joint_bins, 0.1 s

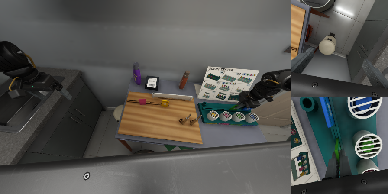R joints 86 69 -121 60 -58 15 3, 420 -700 93, 0 0 -100, -99 13 0, 4. L joints 135 56 -130 125 -76 19 150, 414 395 337, 0 0 -100, 4 100 0, 110. Torso joints 887. Base. Camera 121 -5 712, 57 -4 -82, -8 -100 0

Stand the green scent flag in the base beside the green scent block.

128 129 128 129 128 127 128 45 128 128 128 128 128 128 128 255 128 128 128 128
